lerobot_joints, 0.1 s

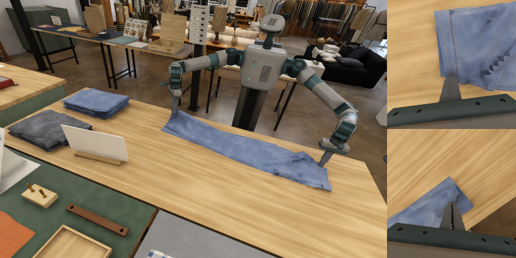R joints 67 56 -54 89 -105 104 -106, 639 -466 946, 5 0 -100, -74 -67 -4, 3. L joints 50 56 -44 90 -113 97 -157, 617 481 840, 5 0 -100, 0 -100 0, 0. Torso joints 684. Base. Camera 1602 -25 1617, -76 -23 -61, -35 93 8
{"right_j1.pos": 67.5, "right_j2.pos": 56.4, "right_j3.pos": -53.7, "right_j4.pos": 88.9, "right_j5.pos": -104.8, "right_j6.pos": 103.7, "right_j7.pos": -105.9, "right_grip.pos": 2, "left_j1.pos": 49.6, "left_j2.pos": 56.3, "left_j3.pos": -43.6, "left_j4.pos": 90.1, "left_j5.pos": -112.6, "left_j6.pos": 97.3, "left_j7.pos": -156.9, "left_grip.pos": 0, "t1.pos": 684.1, "forward.pos": 0.0, "left.pos": 0.0, "turn_left.pos": 0.0}

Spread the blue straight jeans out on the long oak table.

{"right_j1.pos": 71.8, "right_j2.pos": 54.8, "right_j3.pos": -55.8, "right_j4.pos": 84.1, "right_j5.pos": -104.5, "right_j6.pos": 104.6, "right_j7.pos": -95.9, "right_grip.pos": 2, "left_j1.pos": 50.3, "left_j2.pos": 56.1, "left_j3.pos": -43.7, "left_j4.pos": 88.0, "left_j5.pos": -113.0, "left_j6.pos": 97.0, "left_j7.pos": -158.6, "left_grip.pos": 1, "t1.pos": 683.2, "forward.pos": -0.1, "left.pos": 0.0, "turn_left.pos": 0.0}
